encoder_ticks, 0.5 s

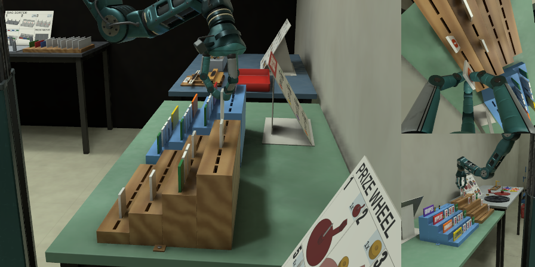R joints 36 28 88 -26 -85 -141, 451 -329 257, 1 0 -100, -18 98 0, 9, tips 0 -13 152, 10 6 151, -11 6 153. Torso joints 844. Base. Camera 143 -1437 519, 21 93 -30, 97 -22 -1
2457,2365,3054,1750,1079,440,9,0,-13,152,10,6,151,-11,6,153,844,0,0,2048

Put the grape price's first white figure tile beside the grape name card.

2285,2361,3159,1669,908,522,0,0,-9,150,4,2,147,-7,3,151,844,0,0,2048
